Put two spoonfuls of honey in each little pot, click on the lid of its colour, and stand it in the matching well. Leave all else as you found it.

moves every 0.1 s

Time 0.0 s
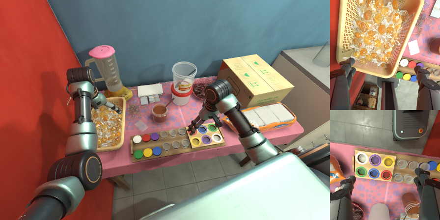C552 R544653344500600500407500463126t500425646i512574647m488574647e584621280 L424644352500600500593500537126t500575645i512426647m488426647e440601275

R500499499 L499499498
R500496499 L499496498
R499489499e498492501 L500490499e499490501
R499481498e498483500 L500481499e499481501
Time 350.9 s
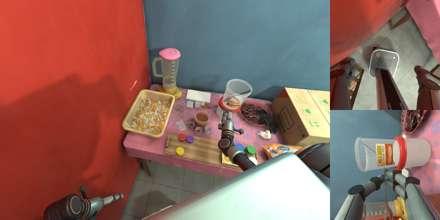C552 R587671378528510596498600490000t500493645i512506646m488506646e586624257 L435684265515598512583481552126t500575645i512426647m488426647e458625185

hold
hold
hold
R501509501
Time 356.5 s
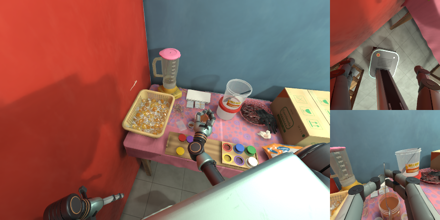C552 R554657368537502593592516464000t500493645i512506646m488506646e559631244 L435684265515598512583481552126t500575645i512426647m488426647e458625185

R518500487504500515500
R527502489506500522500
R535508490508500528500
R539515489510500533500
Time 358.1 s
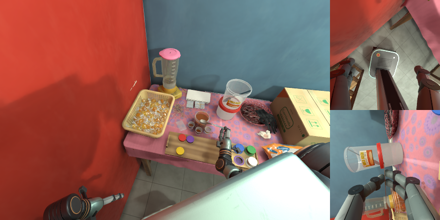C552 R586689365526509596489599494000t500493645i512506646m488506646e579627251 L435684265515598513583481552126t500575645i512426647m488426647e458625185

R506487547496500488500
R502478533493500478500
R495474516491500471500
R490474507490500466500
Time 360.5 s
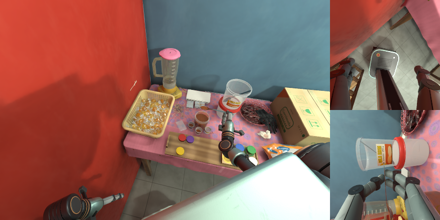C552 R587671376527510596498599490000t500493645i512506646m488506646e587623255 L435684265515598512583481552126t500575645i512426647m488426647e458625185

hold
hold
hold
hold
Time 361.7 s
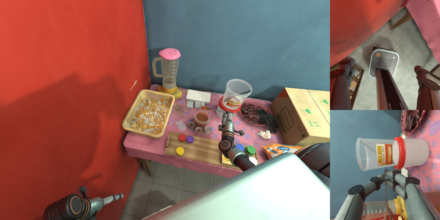C552 R587671376527510596498599490000t500493645i512506646m488506646e587623255 L435684265515598512583481552126t500575645i512426647m488426647e458625185

R499509501
R498519503
R496523505
R496521505
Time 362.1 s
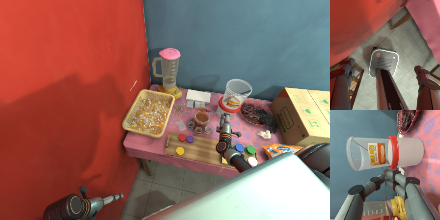C552 R586679378527510596498600490000t500493645i512506646m488506646e582626258 L435684265515598512583481552126t500575645i512426647m488426647e458625185

R497520503
R500518498
R507512488499500499500
R515505476499500498500
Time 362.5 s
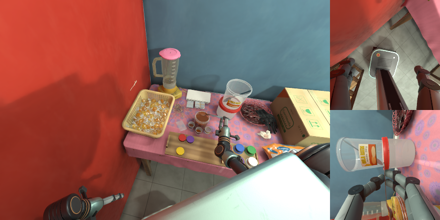C552 R587686375527510596499599490000t500493645i512506646m488506646e578627261 L435684265515598512583481552126t500575645i512426647m488426647e458625185

R524502461499500497500
R529501453499500495500
R521493465497500489500
R509483483496500482500
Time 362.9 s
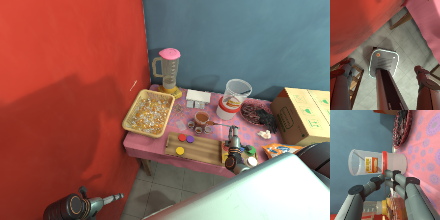C552 R597684361528510595511598486000t500493645i512506646m488506646e587623250 L434684265515598513583481552126t500575645i512426647m488426647e458625185

R496477496493500474500
R488476502491500468500
R480475505490500464500
R475478506490500464500
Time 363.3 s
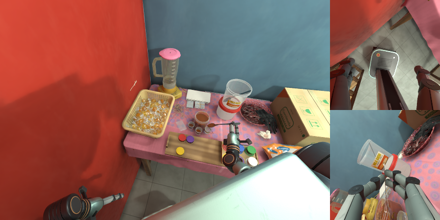C552 R593676361532509594548585476000t500493645i512506646m488506646e589621245 L435684265515598512583481552126t500575645i512426647m488426647e458625185

R469480508491500463500
R467483509491500464500
R468486509492500469500
R473490507493500475500
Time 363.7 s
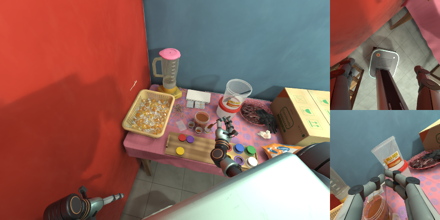C552 R579668365536504593583544466000t500493645i512506646m488506646e581625245 L435684265515598512583481552126t500575645i512426647m488426647e458625185

R480491505495500482500
R488491503497499489500
R492490502498499493500
R492490501498500494500
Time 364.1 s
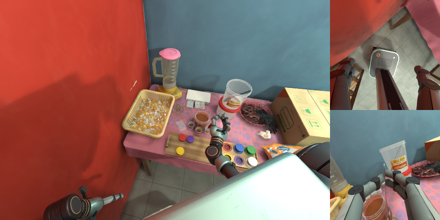C552 R573665367536503593589528464000t500493645i512506646m488506646e576627246 L435684265515598512583481552126t500575645i512426647m488426647e458625185

R492491501499500494500
R492491501499500494500
R492491502498500494500
R492491502498500494500
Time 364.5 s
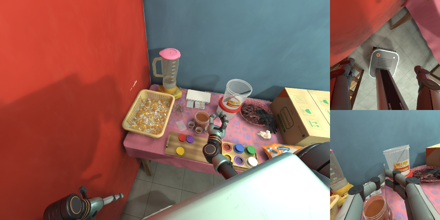C552 R570661368537502593591519464000t500493645i512506646m488506646e575628245 L435684265515598512583481552126t500575645i512426647m488426647e458625185

R491491502498500493500
R492492501499500493500
R494493500499500496500
R498494500
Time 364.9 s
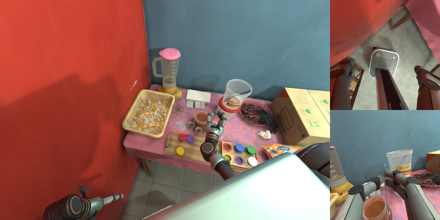C552 R567659368537501593592512463000t500493645i512506646m488506646e572628245 L435684265515598512583481552126t500575645i512426647m488426647e458625185

hold
R500497499
hold
R500498499
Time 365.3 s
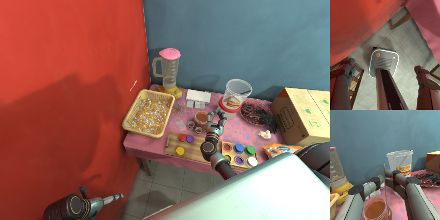C552 R567658368537502593592512463000t500493645i512506646m488506646e573628245 L435684265515598512583481552126t500575645i512426647m488426647e458625185

hold
hold
hold
hold
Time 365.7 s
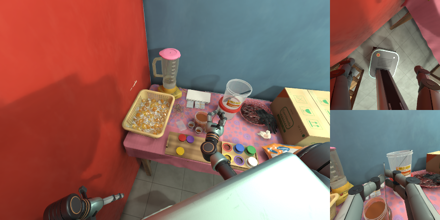C552 R567658368537502593592512463000t500493645i512506646m488506646e573628245 L435684265515598512583481552126t500575645i512426647m488426647e458625185

hold
hold
R504498498501500503500
R510497496503500508500
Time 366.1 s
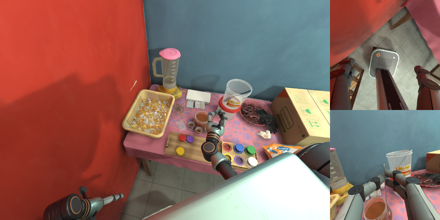C552 R568658368537502593592513463000t500493645i512506646m488506646e574628245 L435684265515598512583481552126t500575645i512426647m488426647e458625185

R520499494505500515500
R529503492506500522500
R535509489508500529500
R537514488509500533500
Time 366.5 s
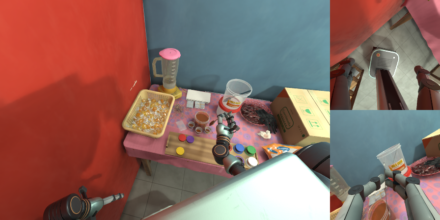C552 R581660364535505593581549467000t500493645i512506646m488506646e585623244 L435684265515598512583481552126t500575645i512426647m488426647e458625185

R536520489510500534500
R534524490510500534500
R530528491510501535500
R524530492509501534500
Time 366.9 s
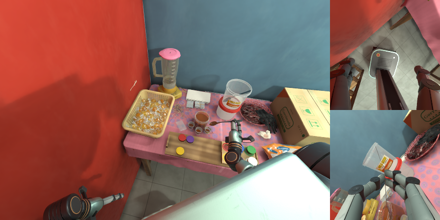C552 R594671361532508594547585476000t500493645i512506646m488506646e593619244 L435684265515598512583481552126t500575645i512426647m488426647e458625185

R519532494509500533500
R514532495509500531500
R508529497508500529500
R505526498507501526500
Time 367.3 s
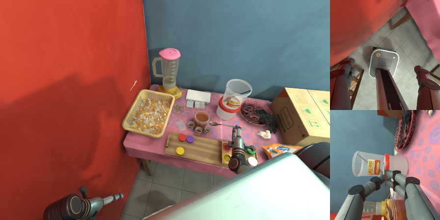C552 R600684359528510596507599488000t500493645i512506646m488506646e590621248 L435684265515598512583481552126t500575645i512426647m488426647e458625185

R502520498505501521500
R499514500504500515500
R486507518
R470500540500500501500
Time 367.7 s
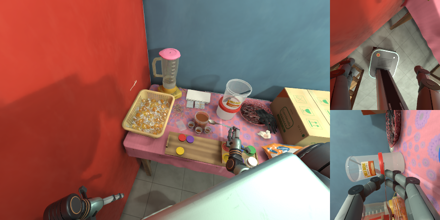C552 R596690364526510596489599493000t500493645i512506646m488506646e585624253 L434684265515598513583481552126t500575645i512426647m488426647e458625185

R466488545497500490500
R472479535494500480500
R480475518492500472500
R485474507491500468500
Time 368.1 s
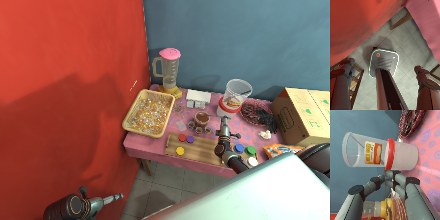C552 R586682376529510595520597484000t500493645i512506646m488506646e579627259 L435684265515598512583481552126t500575645i512426647m488426647e458625184

R487477502490500465500
R484491503491500466500
R479506505491500468500
R479512506494500477500
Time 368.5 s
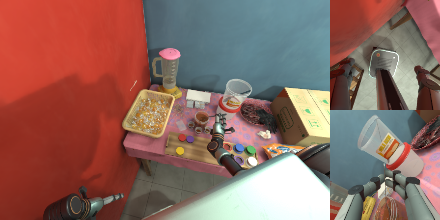C552 R579680379534508594560575472000t500493645i512506646m488506646e574629260 L435684265515598512583481552126t500575645i512426647m488426647e458625185

R483510504497500488500
R491507501499500498500
R500502499501500504500
R511483496504500514500
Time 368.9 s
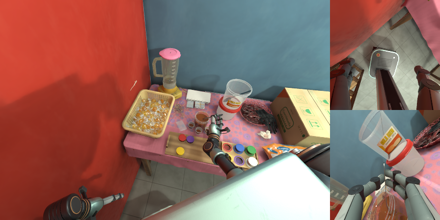C552 R576682379534507594561574472000t500493645i512506646m488506646e569630263 L435684265515598512583481552126t500575645i512426647m488426647e458625185

R520462494507500524500
R522458492509499531500
R519469493510499533500
R514487495509500532500
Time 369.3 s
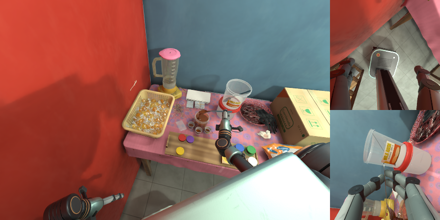C552 R584668377529510595523596483000t500493645i512506646m488506646e585624255 L435684265515598512583481552126t500575645i512426647m488426647e458625185

R510503497509500529500
R505509498506500521500
R501506499503500510500
R500501499
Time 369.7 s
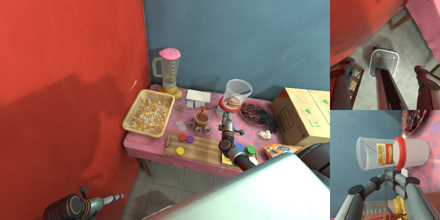C552 R587671376527510596499599490000t500493645i512506646m488506646e587623255 L435684265515598512583481552126t500575645i512426647m488426647e458625185

hold
hold
hold
hold
